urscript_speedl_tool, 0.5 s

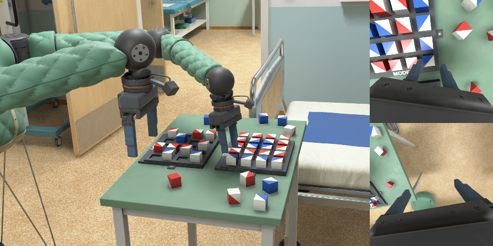R -117 426 1046, 0 100 0, -31 0 -95, 110. L 107 621 1445, 12 99 -10, -61 -1 -79, 46. Camera 695, -2 35 94, 100 5 0

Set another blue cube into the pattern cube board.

speedl(in_tool([-0.001, 0.002, 0.000, 0.00, 0.00, 0.00]), a=5) # right
rq_move(0) # right
speedl(in_tool([0.206, 0.079, 0.039, -0.09, 0.22, 0.48]), a=5) # left
rq_move(149) # left
